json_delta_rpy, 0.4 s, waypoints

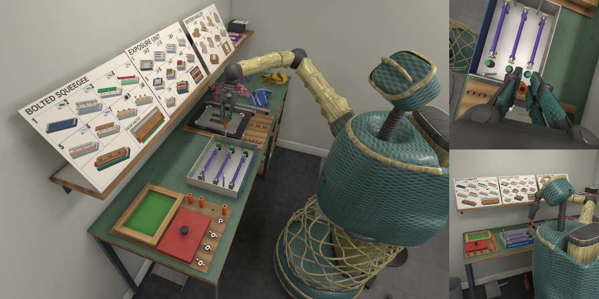R 665 -284 215, 10 33 -94, 96 -27 1, 18. Camera 602 747 937, 5 -74 -68, -100 -8 2

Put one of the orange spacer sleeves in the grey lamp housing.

{"arm": {"position": {"x": -1.6, "y": -2.2, "z": -73.5}, "rotation": {"roll": -0.4, "pitch": 0.2, "yaw": 0.0}, "grip": 0.00}}
